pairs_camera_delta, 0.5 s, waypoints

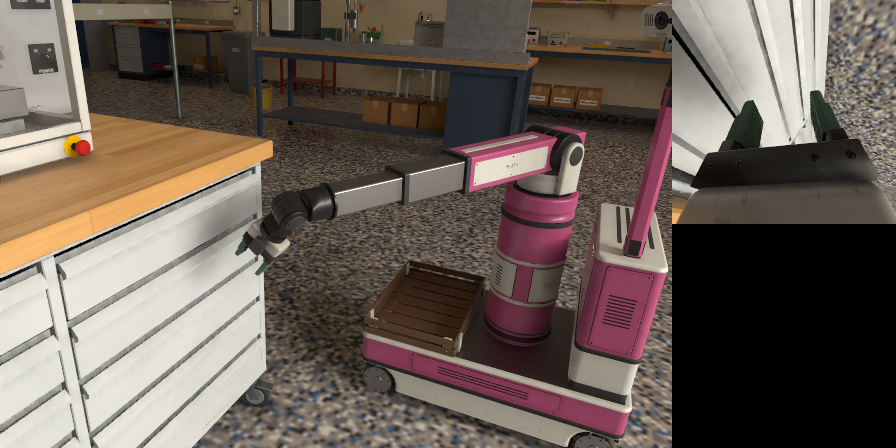R -208 87 1326, -54 65 54, 72 69 -10, 60. Camera 728, 3 -92 -39

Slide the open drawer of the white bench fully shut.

done
